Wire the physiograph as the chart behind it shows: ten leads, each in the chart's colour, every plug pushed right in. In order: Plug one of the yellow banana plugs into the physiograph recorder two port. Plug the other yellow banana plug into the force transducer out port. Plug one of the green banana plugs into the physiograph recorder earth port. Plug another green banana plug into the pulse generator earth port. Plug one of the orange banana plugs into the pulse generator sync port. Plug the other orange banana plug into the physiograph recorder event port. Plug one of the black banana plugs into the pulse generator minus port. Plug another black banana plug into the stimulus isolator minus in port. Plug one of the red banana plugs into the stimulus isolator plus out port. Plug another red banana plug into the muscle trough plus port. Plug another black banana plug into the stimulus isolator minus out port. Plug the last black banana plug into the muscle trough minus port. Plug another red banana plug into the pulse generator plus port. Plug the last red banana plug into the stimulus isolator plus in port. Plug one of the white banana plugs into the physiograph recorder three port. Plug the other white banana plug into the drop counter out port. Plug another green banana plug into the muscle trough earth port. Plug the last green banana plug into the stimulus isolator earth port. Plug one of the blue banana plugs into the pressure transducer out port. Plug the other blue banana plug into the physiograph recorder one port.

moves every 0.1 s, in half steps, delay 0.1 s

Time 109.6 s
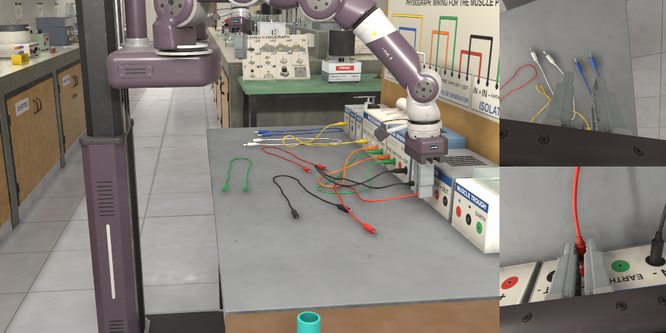C516 R593596538507600501489500599011e538496554 L492542743501598481533518593024e472436711

R522498502
R522498502
R522498502
R518498502
hold
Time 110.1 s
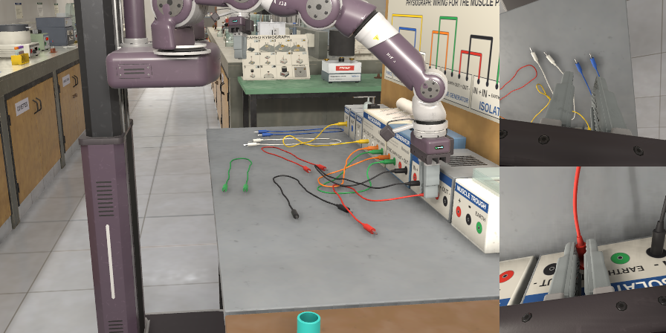C516 R596596538507600501490500599011e538499554 L492542743501598481533518593024e472436711

R514498501
R508498501
R500498500
R498498500
hold
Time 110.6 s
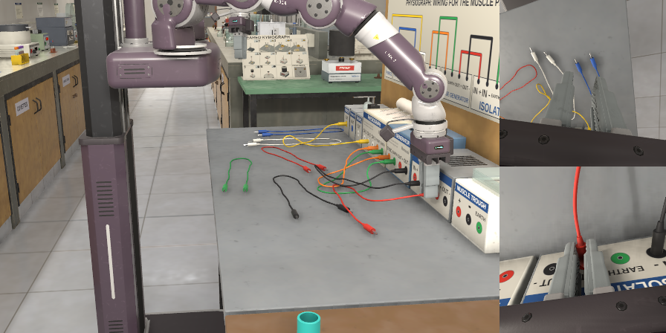C516 R596596538508600501490500599011e538497554 L492542743501598481533518593024e472436711

hold
R500496502
R500496502500500500512
hold
hold
R498498500
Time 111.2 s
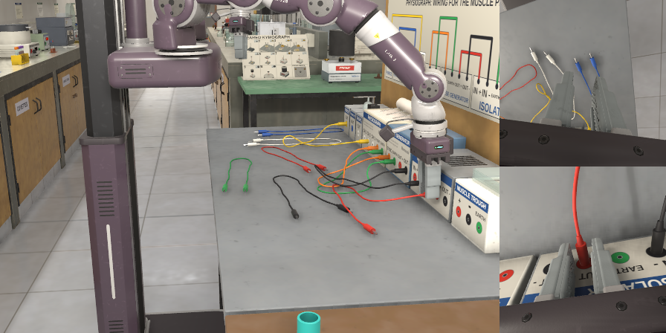C516 R596596538508600501490500599023e538497554 L492542743501598481533518593024e472436711

R498496498
R496486498500500498500
R492472503500500496500
R480452520
R470440541500502498500
